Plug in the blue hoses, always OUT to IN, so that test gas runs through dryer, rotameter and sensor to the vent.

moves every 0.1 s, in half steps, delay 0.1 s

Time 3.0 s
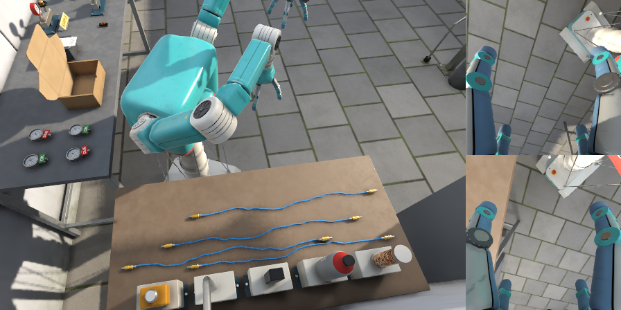C560 R524676415500600499529501596126t500427623i572500623m500572623r428500623e489637353 L554659499500600500470500405126t500573623i573500623m500427623r427500623e504629547

L497496497 B497548520
B497548516
R497498503 B501549505
B512550499
L504498498 B528549487
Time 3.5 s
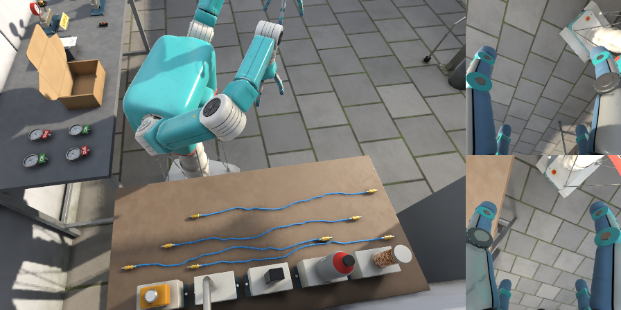C560 R527676419501600499522501597126t500427623i572500623m500572623r428500623e498637355 L551659506501600500477500403126t500573623i573500623m500427623r427500623e500628550

B540548481
R511502495 L513502494 B547547479
B548546478
B543546478
R492494501 B531545477
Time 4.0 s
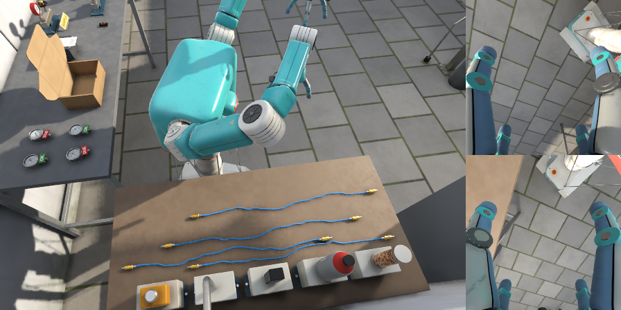C560 R554677414500600499522500598126t500427623i572500623m500572623r428500623e523637350 L577659501500600500478500403126t500573623i573500623m500427623r427500623e523628545

B516545477
B505545473
B501545465
L499498498 B501544463
B503543460
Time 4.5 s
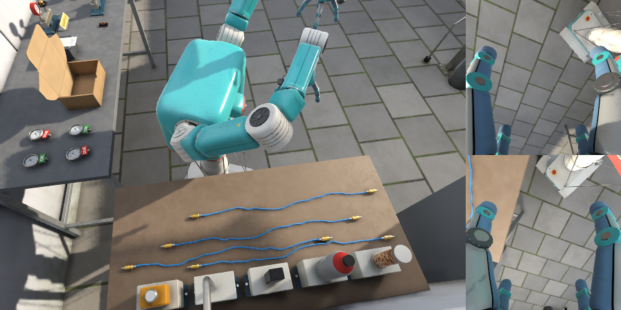C560 R557676409501600500526500597126t500427623i572500623m500572623r428500623e524637347 L584659495500600500473500404126t500573623i573500623m500427623r427500623e533628541

B505543444
B507542426
R494496496 L496496495 B508539416
B509537408
B510536399
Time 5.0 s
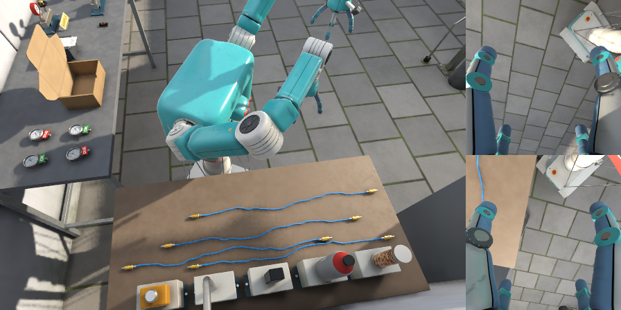C560 R557676396500600499541500591126t500427623i572500623m500572623r428500623e514637340 L598659476500600500458500409126t500573623i573500623m500427623r427500623e555628530

R500498500 L499496498 B512533395
R499498498 B513530393
R501500497500502500500 L499498498500502500500 B513527390
R499498498 B514524389
B515521392
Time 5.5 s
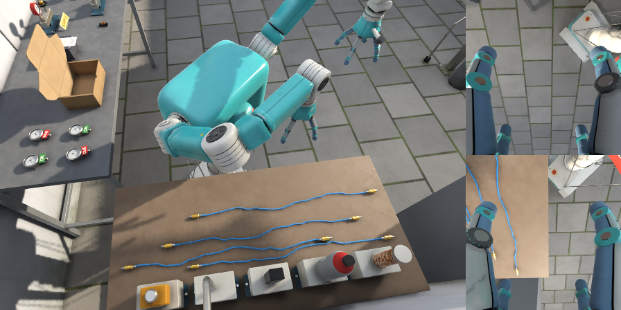C560 R549676374500600499566500575126t500427623i572500623m500572623r428500623e492637332 L611659439500600500433500426126t500573623i573500623m500427623r427500623e586628503

L499498498 B515518395
B515516397
B514513405
B514510416
B513508428
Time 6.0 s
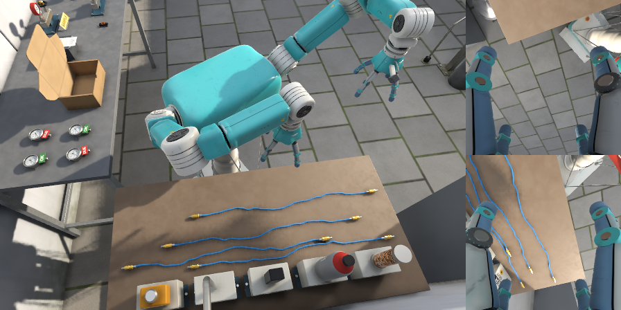C560 R536676355500600499585500553126t500427623i572500623m500572623r428500623e469637331 L614659399500600500415500448126t500573623i573500623m500427623r427500623e608628468

R501498502 L501498502 B512506439
B511504451
R501498502500498500500 L500498504500498500500 B510503464
B507501475
B504501486
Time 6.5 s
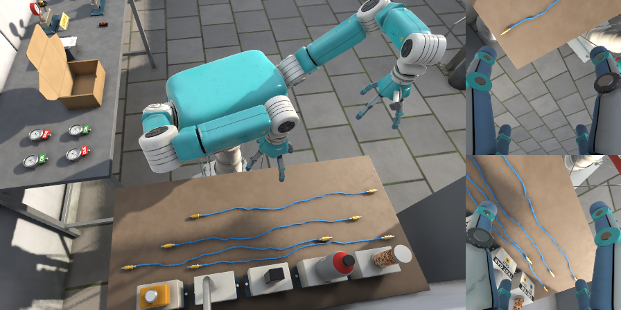C560 R528677346500600500591500541126t500427623i572500623m500572623r428500623e458637333 L611659379500600501408500460126t500573623i573500623m500427623r427500623e615628448

L499496507
R499496507
hold
hold
hold
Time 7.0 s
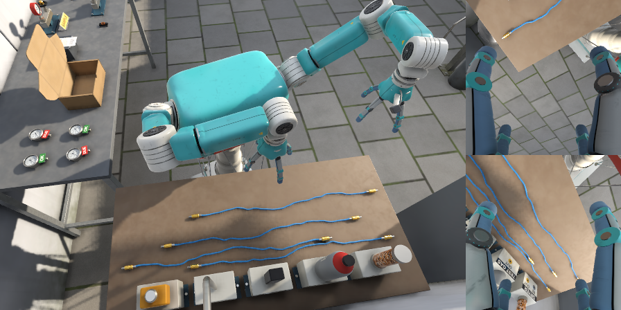C560 R527676346500600499592500540126t500427623i572500623m500572623r428500623e458637333 L611659378500600500408500461126t500573623i573500623m500427623r427500623e616628447

hold
hold
R499502503e505516491 L499502503e511514495
R500514500e514552477 L500514500e530548484
R500532500e522586466 L502532499e543580474
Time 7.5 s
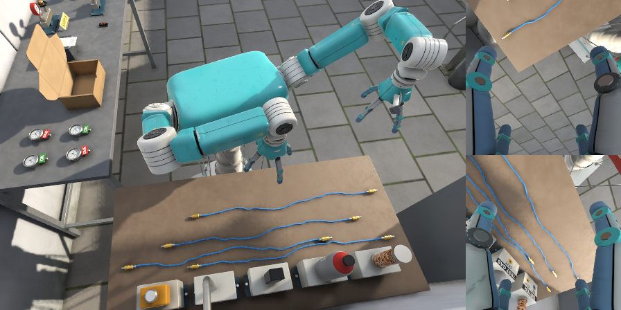C560 R527678346500600499592500540126t500427623i572500623m500572623r428500623e459642330 L611661378500600500408500461126t500573623i573500623m500427623r427500623e619633445

R502546499e525600467 L504544498e544594472
R500552500e525598472 L501550502e535590476
R499546503e522588480 L497546503e520570487
R497538503e519574487 L497538503500500500500e507550495
R497532503e518568490 L499530503e501540497
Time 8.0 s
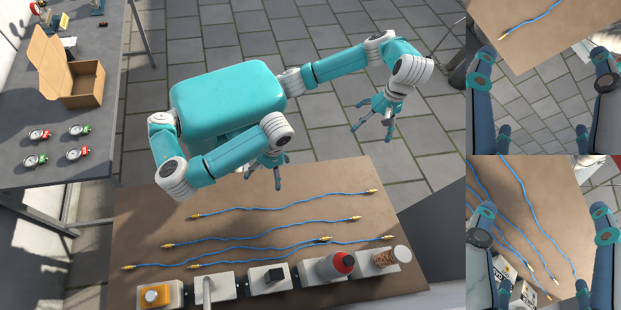C560 R528691346500600499592500540126t500427623i572500623m500572623r428500623e465666324 L611674378500600501408500461126t500573623i573500623m500427623r427500623e626653440

R499522503e519558494 L499520503e498534496
R499506503e513530499 L499506503
hold
hold
hold
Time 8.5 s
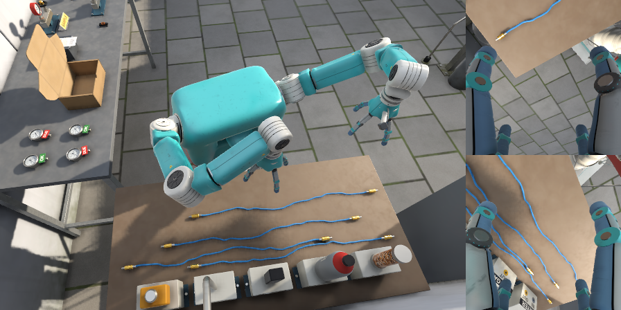C560 R527693346500600499592500540126t500427623i572500623m500572623r428500623e467673323 L611676378500600500408500461126t500573623i573500623m500427623r427500623e626657440

hold
R492506492502498504500t500506500i494500500m500494500r506500500e490496498 L504508494497492497500t500494500i494500500m500506500r506500500
R480512485501496508500t500512500i488500500m500488500r512500500e478490494 L506518484490480493500t500488500i488500500m500512500r512500500
R466522471500492515500e466488491 L514532468484466489500t500488500i488500500m500512500r512500500
R454532461500488520500t500509499i490500499m500490499r510500499e459482492 L519546454479454487500t500490500i489500500m500511500r511500500
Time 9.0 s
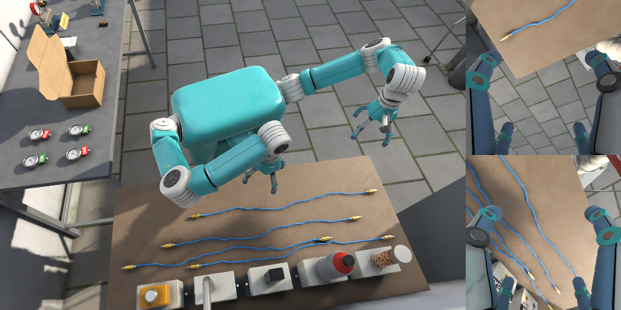C560 R523697342494600500590506543111t500438623i562500624m500562624r438500624e463672322 L613681374505600494414501448111t500562623i562500624m500438624r438500624e627658440

R449540453502486523500t500506500i490500500m500489500r510500500e456480493 L524556446476446484500t500494500i489500500m500511500r511500500
R445542450500486526500t500506500i489500500m500489500r511500500e457478497 L525558443475444483500t500495500i489500500m500511500r511500500
R443542451500486526500t500506500i488500500m500488500r512500500e461476502 L523558444475442483500t500495500i489500500m500511500r511500500
R443542451500486524500t500506500i489500500m500489500r511500500e466472506 L523558444473442483500t500494500i489500500m500511500r511500500
R443542451500486526500t500507500i489500500m500489500r511500500e473474508 L524558441473442483500t500493500i489500500m500511500r511500500
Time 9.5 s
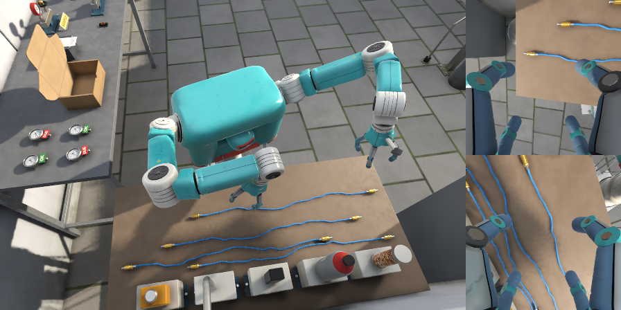C560 R508709329471596499580525554087t500447623i547500623m500547623r453500623e452665322 L620697358526594480451495413087t500553624i547500623m500453623r453500623e628661437

R443542451500484526500t500508500i488500500m500488500r512500500e480476509 L524560441473442483500t500492500i488500500m500512500r512500500
R443542451500484526500t500509500i490500500m500494500r510500500e486476513 L524560441473442483500t500491500i490500500m500507500r507500500
R443542451500486524500t500509500i495500500m500495500r505500500e493476514 L524558441473442483500t500491500i495500500m500505500r505500500
R443540451500486526500t500511500i496500500m500496500r504500500e500478515 L524558441473442483500t500490500i496500500m500504500r504500500
R443542449500486526500t500502500i494500499m500493499r506500499e503490507 L524558441473442483500t500498499i494500499m500506499r506500499
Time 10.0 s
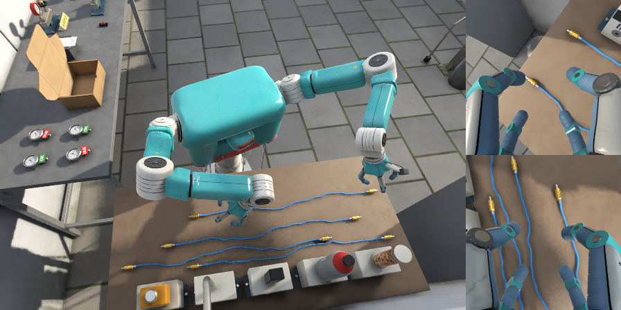C560 R492720315449586495564542564064t500460623i536500623m500537623r464500623e449659325 L628713342552583479500476403064t500540624i536500624m500463624r463500624e625662421

R445544450500486526500t500507498i485500496m500485496r515500496e505500502 L526560440473442483500t500493498i486500496m500515496r515500496
R443542451500486526500t500502500i498500500m500498500r502500500e507506497 L525560439475442483500t500498499i498500499m500503499r502500499
R443542451500484526500t500510498i492500498m500492498r508500498e504516489 L524560441474442481500t500491499i492500498m500509498r509500498
R443542451500484524500t500501501i507500502m500507502r493500502e499526483 L524558441472442482500t500498501i507500502m500493502r493500502
R451542449501486522500i506500501r494500501e503532481 L524556439476448484500
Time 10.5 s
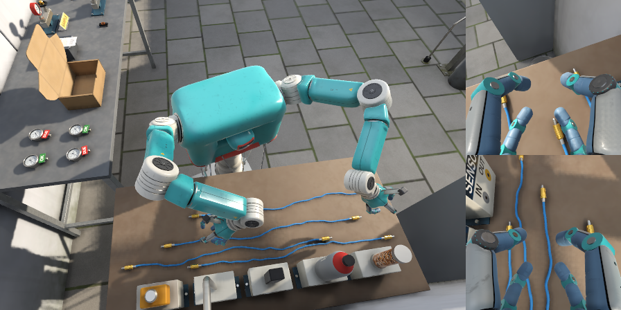C560 R476732301432572487543554572046t500468622i527500622m500528622r473500622e450662323 L635730325571570495543451424046t500532622i527500622m500473622r473500622e615671395

R462542449500490520500 L520552441479456487500
R481538447499494513500t500499500 L515544445488474492500
R494532450 L512536449r499500500
R501524462 L507522462
R502514475499500498500 L503512477
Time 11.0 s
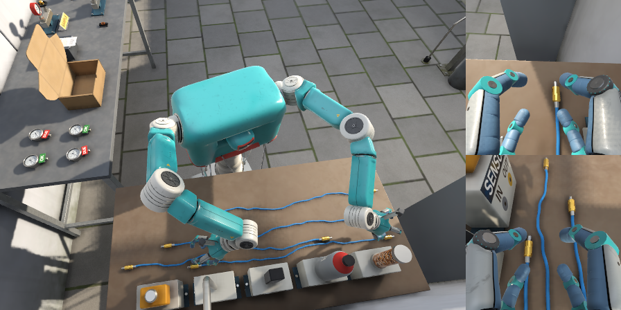C560 R471742287425565484534557575055t500466623i534500623m500534623r466500623e453672319 L639742311575566504554442439055t500534623i534500623m500466623r466500623e604687379

R501504488 L501504488
hold
hold
hold
hold
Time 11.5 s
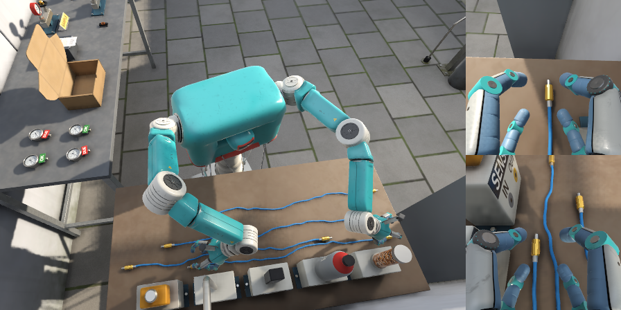C560 R472743286426565484534557574055t500466623i534500623m500534623r466500623e453673318 L639743309575566504554442439055t500534623i534500623m500466623r466500623e603688377

hold
R500494504 L499492503
hold
hold
hold
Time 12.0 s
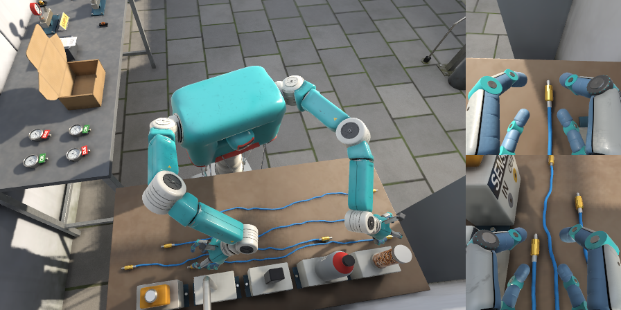C560 R472742286426565484534557574055t500466623i534500623m500534623r466500623e453672319 L639742309575566504554442439055t500534623i534500623m500466623r466500623e603688378

R494506496t500503500i497500500m500496500r503500500 L506506499500498500500t500497500i496500500m500504500r504500500
R488514492498502501500t500505500i495500500m500495500r505500500 L512516497t500495500i495500500m500505500r505500500
R480526485497504499500m500495500 L521532493t500495500i495500500m500505500r505500500
R477534482496504500500t500504500i495500500m500494500r505500500 L527540492t500495500i495500500m500505500r505500500
R480536485496504500500t500504500i495500500m500494500r505500500e499518494 L524540494497498499500t500495500i495500500m500505500r505500500
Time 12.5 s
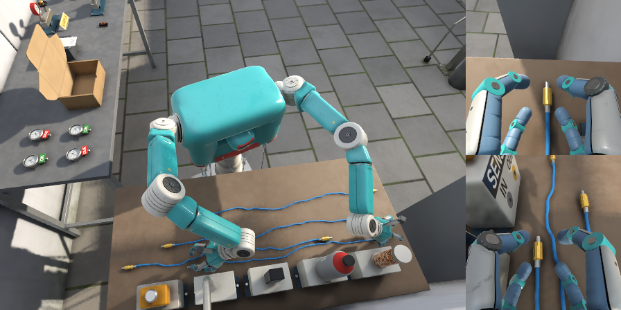C560 R468748283426565485536558573045t500471623i529500623m500529623r471500623e452676317 L644749308575566504554442439044t500529623i529500623m500471623r471500623e602694376

R487530490t500504500 L515534495t500496499i493500498m500507498r507500498
R494520496t500503499i496500499m500495498r504500499 L507522501500500500500t500498500i497500500m500503500r503500500
R498512501t500508497i488500496m500488495r512500496 L501512502t500494498i492500497m500508497r508500497
Rt500502499i496500499m500496499r504500499 Lt500501500i501500500m500499500r499500500
Rt500507498i489500496m500491497r511500496 Lt500501501i501500501m500499501r499500501
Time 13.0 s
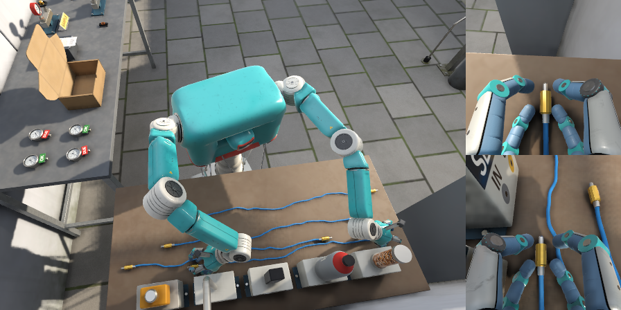C560 R467753282426565485537559572025t500478621i520500621m500517620r480500621e452678316 L646755307575566504554441440030t500522622i521500622m500479621r478500622e601699375

Rt500497502i505500502m500509503r495500502 Lt500502501m500496502
R496502500m500511504 Li502500501m500496502
Rm500514505r492500503 Lm500496502
Rm500514505 Lm500495502
Rt500502501i499500501m500507504r501500501 Lt500498500i497500500m500499501r503500500
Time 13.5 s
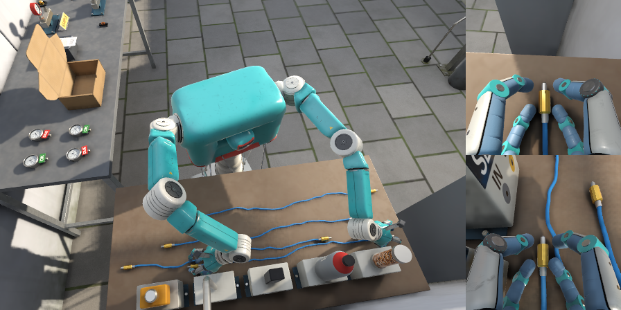C560 R467753281426565485537559572030t500475623i524500623m500519622r475500623e452678316 L646755307575566504555441440034t500525623i525500623m500478623r475500623e601699375

R497502503503500501500t500505500i496500500m500500502r505500500 L499500503502500499500t500495500i495500500m500504501r506500500
R498500505505500502500m500498501 L499500503504500500500i495500500m500504500
R498500505505500502500t500506500i495500500m500496501r506500500 L499500503507500501500t500495500i495500500m500504500r506500500
R498500505505500502500t500505500i495500500m500496500r506500500 L499500503507500501500t500495500i495500500m500505500r506500500
R498502505507500501500t500505500m500496500r501500500 L500500504506500499500t500495500i495500500m500502500r501500500
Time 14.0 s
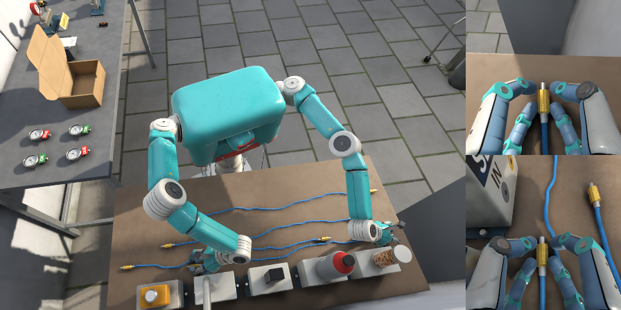C560 R467753282425565488537556574020t500482623i519500623m500515623r480500624e452679316 L646755307575566507555444438023t500518623i519500623m500482623r481500624e599701374

R497502503507498501500t500505500i495500500m500495500 L500500504504500500500t500495500i495500500m500499500
R497502503t500505500i495500500m500495500 L500502504504500500500t500495500i494500500
R497502503503500501500t500505500i495500500m500495500 Lt500495500i494500500
R499502503t500505500i495500500m500494500 L499502503503500501500t500495500i494500500
R499504503t500505500i495500500m500494500 Lt500495500i494500500
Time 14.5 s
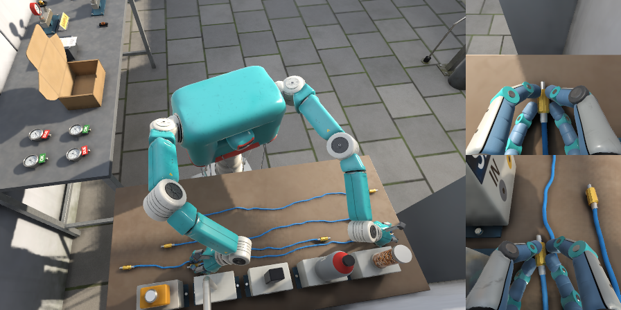C560 R467754282425565490537554576008t500490623i512500623m500511624r479500624e452680315 L646755308575566509555446436015t500511623i511500624m500482623r482500623e598702373

Rt500505500i495500500m500493499 Lt500495500i494500499
Rt500505500i494500500m500491500 Lt500495500i494500499
Rt500505500i494500500m500493498 Lt500495500i494500499
Ri493500499 Lt500497498i494500497m500504499r505500498
Rt500504497i493500496m500490494r507500498 Lt500493494i487500492m500511495r512500494
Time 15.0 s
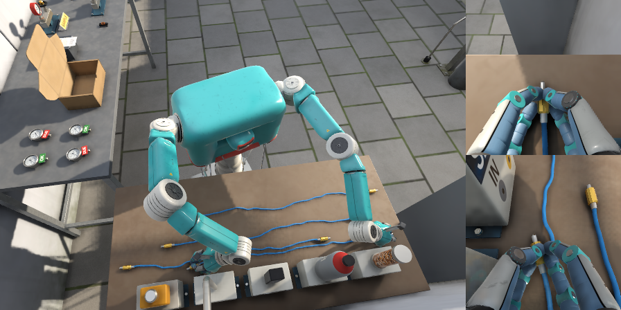C560 R467754282425565490537554576001t500495625i508500625m500509626r479500624e452680315 L646755308575566510555447436011t500507624i507500625m500482623r482500623e598702373

Rt500508494i487500491m500483489r514500494 Lt500487490i479500485m500520490r521500489
Rt500514490i479500484m500475483r522500489 Lt500484488i476500481m500523486r524500486
Rt500517488i476500481m500472479r526500485 Lt500485490i477500482m500522487
R500498500500500500500t500516489i476500482m500473480 Lt500486491
R500498500i477500483 Li477500483r522500487
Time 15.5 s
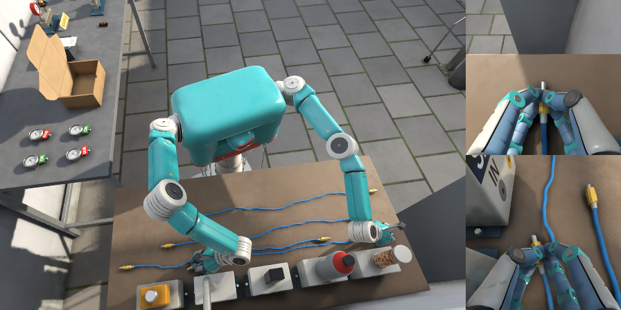C560 R467754282425565490537554576000t500497622i507500623m500507624r480500623e452680315 L646756308575566510555447436006t500504621i506500623m500484622r484500622e598702373

Rm500473480r525500486
hold
Lt500487491
Rt500511492i481500486m500478483r522500488 L498498501
R499500503t500497498i497500495m500494493r511500495 L498492501
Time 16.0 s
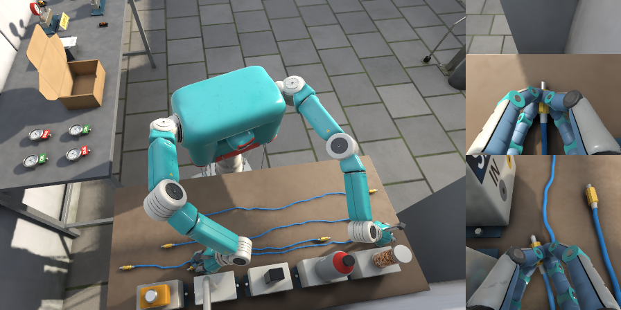C560 R467754282425565490537554576000t500497622i507500623m500506624r480500623e453680315 L645756308575566510555447436006t500504621i506500623m500484622r484500622e598702373

R497502503t500482500i514500499m500513498r499500499 L500488500
R497500503502500499500t500478501i519500501m500518499r496500500 L500484500t500489493i480500486m500518490r519500490
R499500503t500482502i517500502m500520500r495500501 L498484501t500492495i483500489m500515492r515500492
Rm500518501r495500501 L498484501
Rm500517501r495500501 L501488502r516500492
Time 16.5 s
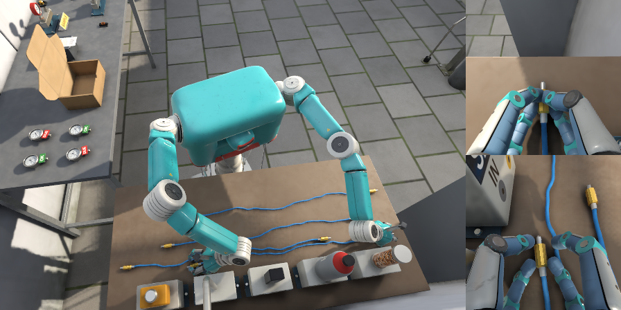C560 R466754282425565490537553576029t500475623i524500623m500518620r478500622e452680315 L645753308575566510555447436007t500505622i506500623m500484622r484500622e598700373

R502500504m500518502r494500501
R504494505t500496500i504500500m500522502r489500501
R510484507497500499500i504500500m500523503r489500501
R516470511494500501500m500521502r493500500
R522454515489500500500m500515502r501500500
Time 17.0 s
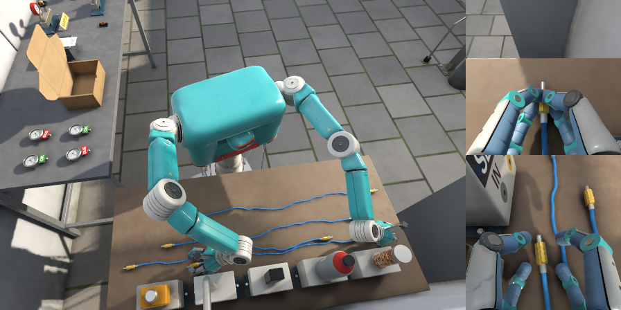C560 R468750283425566489537554575054t500471623i529500623m500539623r467500623e453678316 L646753308575566510555447436007t500505622i506500623m500484622r484500622e599700373

R522454515491500500500m500499501
R516466511495500498500m500489501
R507482506m500487500 L498496501
Rm500490500
hold
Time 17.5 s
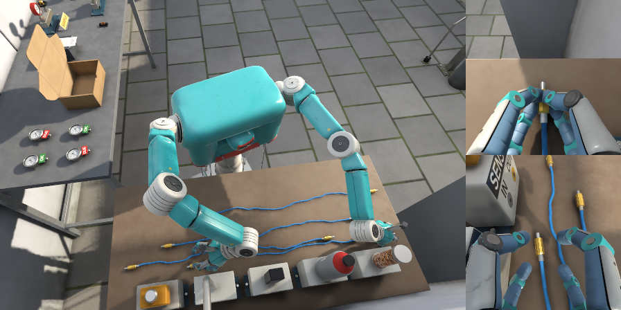C560 R472743285426566486537557573049t500471623i530500623m500532624r470500623e453674318 L646753308575566510555447436007t500505622i506500623m500484622r484500622e599700373

hold
R498498501i499500500m500498500r501500500
R493506499501496502500t500501500i498500499m500498499
R488514497503490501500t500505498i491500497m500491497r508500497
R479526492507486501500t500503500i496500500m500496500r503500500
R474532490509482500500t500503500i495500499m500494499r506500499e486508493 Lr516501492
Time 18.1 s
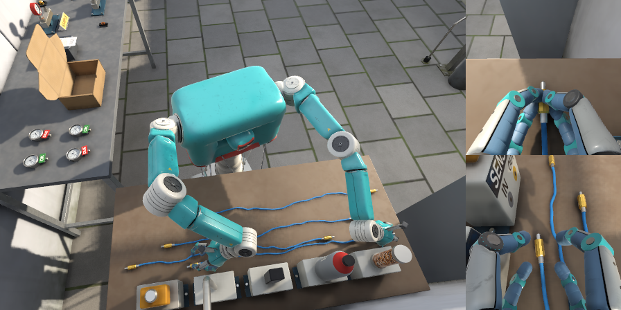C560 R470746284426565484533557576039t500473622i525500622m500526622r474500622e452675317 L645752308575566510555447436007t500505622i506500623m500484622r484500622e598700373

R477534493507486501500t500509498i488500496m500487496r513500496 Lm499515492r516501492
R488528497503492501500t500501500i499500500m500499500r501500500 Lm499515492r516501492
R495520498t500506498i491500497m500491497r509500497 Lr516501492
R498510501t500496502i507500503m500507503r494500503 Lr516501492
Lr516501492
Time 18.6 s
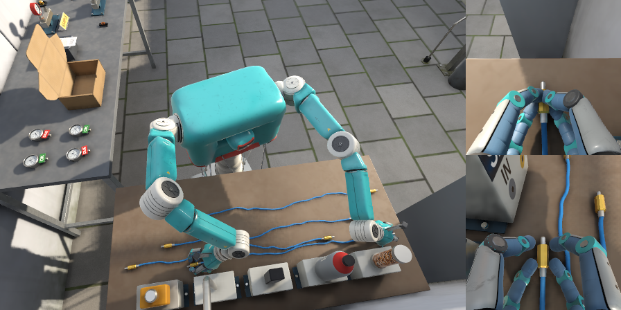C560 R466754282427565480526553580026t500479621i518500620m500518621r481500621e451678316 L645753308575566510555447436007t500505622i506500623m500484622r484500622e598700373

R499500503m500508503r493500503 Lm499515493r516501492
Rm500507502r493500502 Lm499515493r516501492
Rm500508502r493500502 Lm499515492
Rm500508502r492500502 Lm499515492r516501492
Rt500505500i496500500m500500502r500500502 Lm499515492r516501492
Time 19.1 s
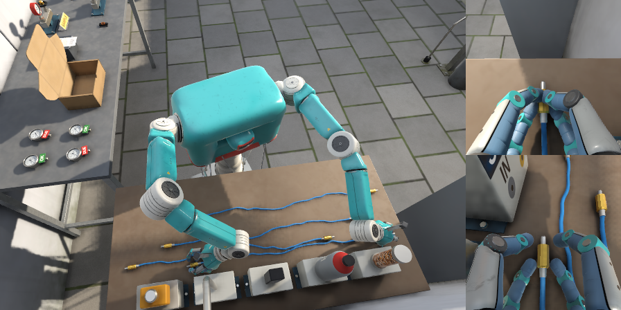C560 R466754282427565480526554580033t500475623i525500623m500521622r479500622e450678316 L645752308575566510555447436007t500505622i506500623m500484622r484500622e598700373

R499498503i495500500m500498501r502500501 Lm499515492r516501492
R499496503t500506500i495500500m500497501r503500501 Lm499515492r516501492
R498498501t500506500i495500500m500495500r505500500 Lm499515492r516501492
Rt500505500i495500500m500495500r505500500 Lm499515492r516501492
R501500502t500506500i495500500m500496500r503500500 Lm499515492r516501492
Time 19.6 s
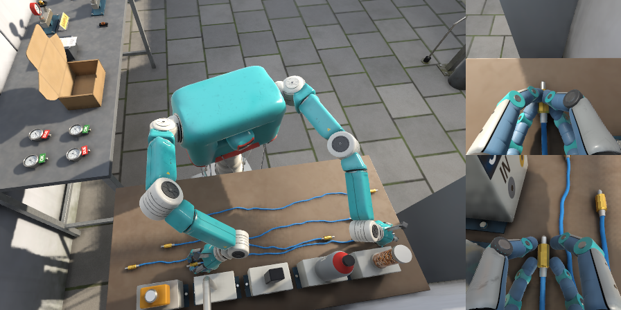C560 R466754282427565480526553580022t500483623i519500623m500518624r482500624e450678316 L645753308575566510555447436007t500505622i506500623m500484622r484500622e598700373

Rt500506500i495500500m500500499r500500499 Lm499515492r516501492
R498500501t500505500i495500500m500500499 Lm499515492r516501492
R498502501t500506500i494500500 Lm499515492r516501492
Rt500506500i494500500 Lm499515492r516501492
Rt500506499i494500499 Lm499515492r516501492
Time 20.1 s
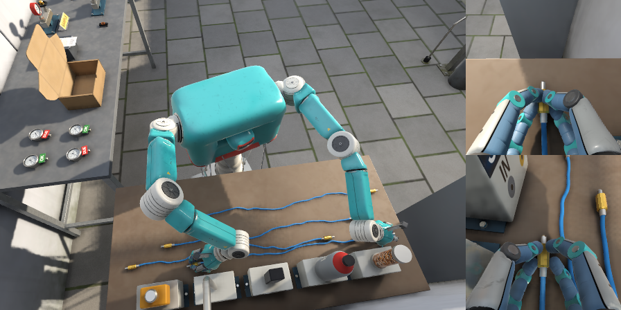C560 R466754282427565480526554580013t500492624i511500624m500518623r482500623e450678316 L645752308575566510555447436007t500505622i506500623m500484622r484500622e598700373

Rt500506499i494500499r499500500 Lm499515492r516501492
Ri494500499 Lm499515492r516501492
Rt500501500i494500500 Lm499515492r516501492
Rt500504498i494500497m500496499r503500499 Lm499515492r516501492
Rt500510494i485500491m500487494r512500495 Lm499515492r516501492
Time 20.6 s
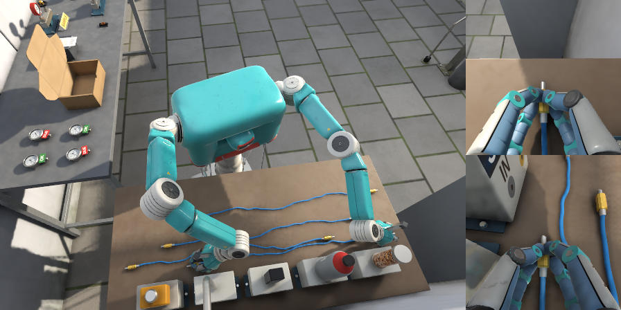C560 R466754282427565480526553580010t500494624i508500625m500518623r482500622e450678316 L645752308575566510555447436007t500505622i506500623m500484622r484500622e598700373

Rt500516489i478500483m500478488r520500489 Lm499515492r516501492
Rt500518488i476500482m500477486r522500488 Lm499515492r516501492
Rm500477486 Lm499515492r516501492
R500498504t500516489r519500489 L499496503m499515492r516501492
R501490508 L496488506m499515492r516501492
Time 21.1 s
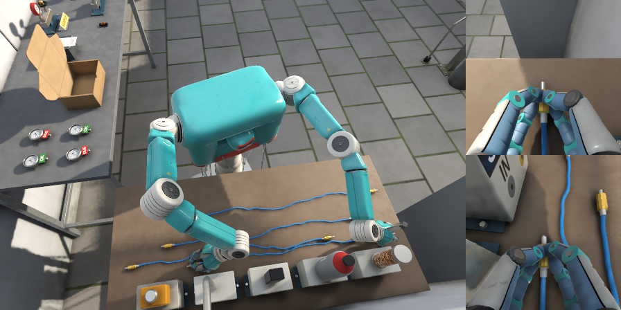C560 R466754282427565480526554580007t500496623i506500623m500516622r485500621e450678316 L645753308575566510555447436007t500505622i506500623m500484622r484500622e599700373

R505478515 L492478512m499515491r516501492
R509460526t500513491i481500486m500481489r516500491 L484466522m499515491r516501492
R513448534500496500500t500511493i484500489m500484492r512500494 L477456528500504500500m499515492r516501492
R523450532498480501500e504458520 L476458524499522498500m499515492r516501492
R534462527498462501500m501483491e510460522 L474468516497540499500m499515492r516501492
